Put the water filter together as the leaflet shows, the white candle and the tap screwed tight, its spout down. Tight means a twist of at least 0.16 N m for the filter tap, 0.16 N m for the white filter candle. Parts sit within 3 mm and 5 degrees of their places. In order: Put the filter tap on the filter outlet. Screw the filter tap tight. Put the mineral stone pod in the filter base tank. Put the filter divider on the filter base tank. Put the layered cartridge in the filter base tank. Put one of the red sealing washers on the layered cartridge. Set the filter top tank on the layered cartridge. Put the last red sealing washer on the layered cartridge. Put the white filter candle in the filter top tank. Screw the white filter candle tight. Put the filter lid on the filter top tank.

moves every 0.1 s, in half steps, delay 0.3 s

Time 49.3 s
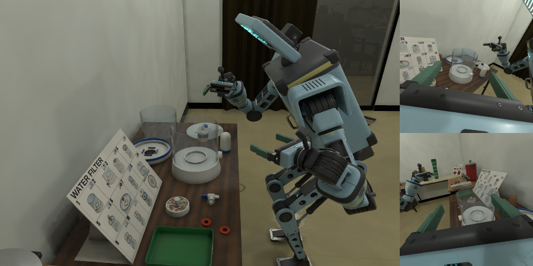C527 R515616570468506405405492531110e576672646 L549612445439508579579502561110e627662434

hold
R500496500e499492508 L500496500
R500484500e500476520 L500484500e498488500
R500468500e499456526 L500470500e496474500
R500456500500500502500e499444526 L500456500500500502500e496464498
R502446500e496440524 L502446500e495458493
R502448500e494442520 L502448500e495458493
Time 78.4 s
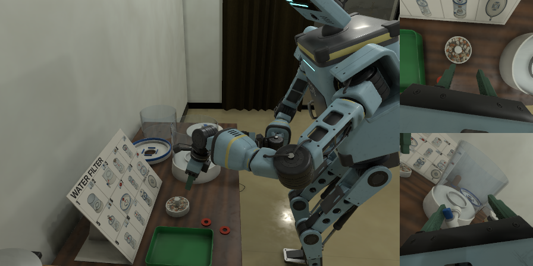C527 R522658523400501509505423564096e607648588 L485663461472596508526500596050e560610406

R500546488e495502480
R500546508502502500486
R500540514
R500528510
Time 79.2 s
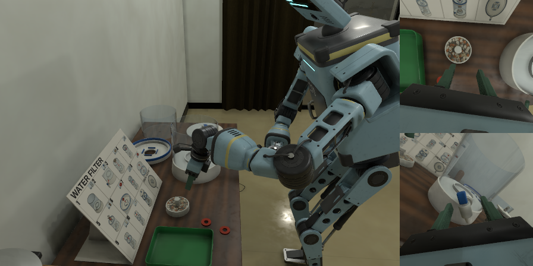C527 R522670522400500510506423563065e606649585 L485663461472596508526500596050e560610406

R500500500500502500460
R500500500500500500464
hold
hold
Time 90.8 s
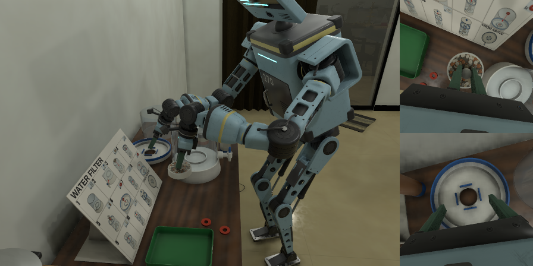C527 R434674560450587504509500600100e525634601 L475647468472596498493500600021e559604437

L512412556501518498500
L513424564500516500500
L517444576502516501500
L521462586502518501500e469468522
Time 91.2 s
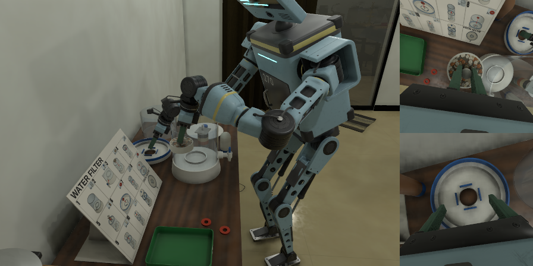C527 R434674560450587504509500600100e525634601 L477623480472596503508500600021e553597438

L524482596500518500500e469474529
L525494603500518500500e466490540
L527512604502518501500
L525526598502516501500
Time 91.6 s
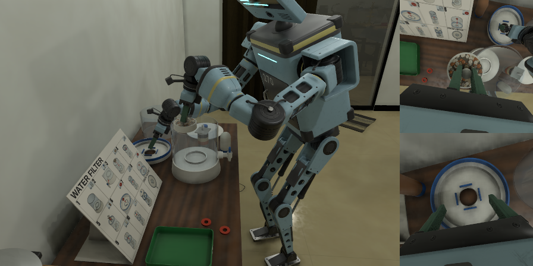C527 R434674560451587504509500600100e525634601 L481611496473596507521499598021e546590443

L520550573502512501500
L514574546500510500500
L507590520
L502594505502502501500
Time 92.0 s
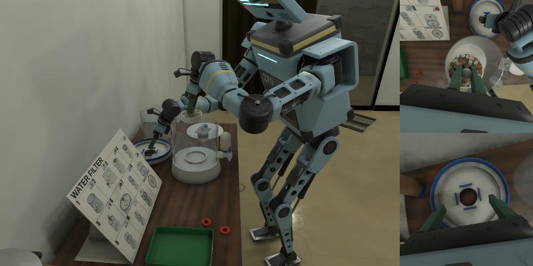C527 R434674560451587504509500600100e525634601 L487613518473596510533499594021e540591452

L503592499
L503588499
L502586501
L502584501
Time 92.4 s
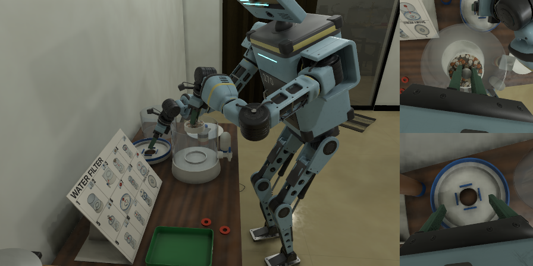C527 R434674560451587504509500600100e525634601 L488631524474596511538499593021e542600455

L503576499
L503560499
L502534501
hold
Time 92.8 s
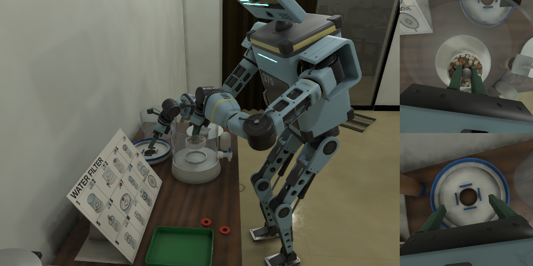C527 R434674560451587504509500600100e525634601 L488650524473596512538499593021e547609455

hold
hold
hold
L496510499
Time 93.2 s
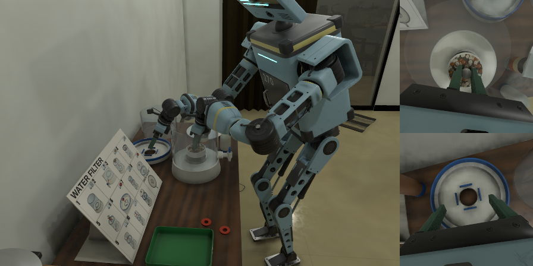C527 R434674560451587504509500600100e525634601 L488659524473596512537499593021e549613455

L494522500
L496524500
L497518501
L500516500
L500516500
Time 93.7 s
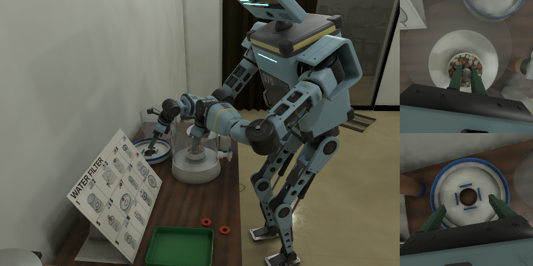C527 R434674560451587504509500600100e525634601 L487662524474596512538499593021e549613456

L501512498
hold
hold
L500498500
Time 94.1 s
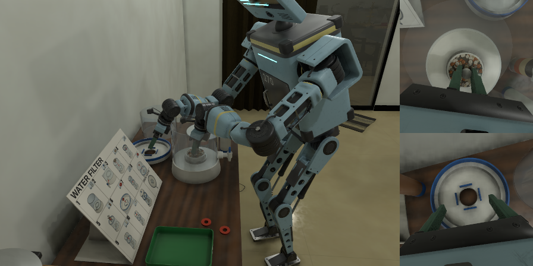C527 R434674560451587504509500600100e525634601 L487665524473596512537499593021e550615457

hold
hold
hold
L499498502
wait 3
L500500500500500500515
hold
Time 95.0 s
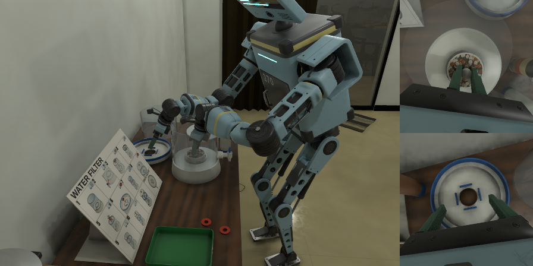C527 R434674560451587504509500600100e525634601 L487666524473596512537499593021e550615457

hold
hold
hold
hold
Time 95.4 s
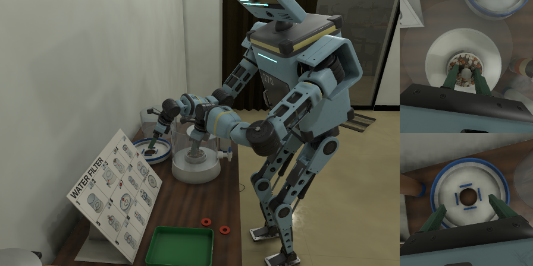C527 R434674560451587504509500600100e525634601 L487666524473596512537499593036e550615457

hold
L498470499
R500502500 L498436499
R493516501 L498408499
R484532502 L500398500
R480538503500502500500 L497390501
R480538503 L497392501
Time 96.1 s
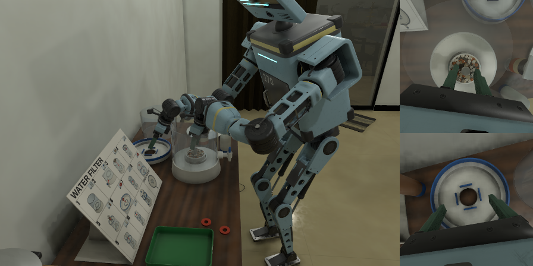C527 R434674560450587504509500600100e525634601 L487659524473596512537499593036e548613456

R483538504 L498410499
R484534502 L498432499
R491520501 L500462500
L500488500
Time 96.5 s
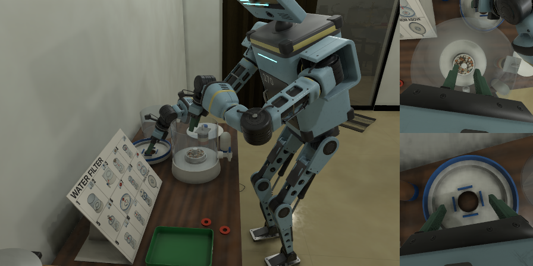C527 R430682560451587505510500599100e522631599 L487636524473596512537499593036e543603455

R500500500
R500500500500500500460
R500500500500500500460
R500500500500500500460
R500500500500500500460
